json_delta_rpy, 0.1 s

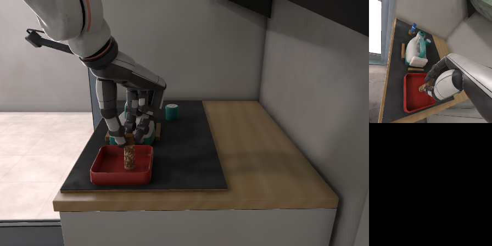R 516 -199 890, 1 0 -100, 100 7 1, 9, tips 21 50 176, 33 78 177, 9 82 177, -15 61 79, -31 59 72. Base. Camera 84 -648 1157, 76 54 -36, 58 -81 1

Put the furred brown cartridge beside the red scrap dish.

{"arm": {"grip": 0.00, "thumb": {"thumb_x": -0.7, "thumb_y": -6.0, "thumb_z": 2.0}, "index": {"index_x": 0.1, "index_y": 1.9, "index_z": 0.7}, "middle": {"middle_x": 0.2, "middle_y": 2.1, "middle_z": 1.4}}}
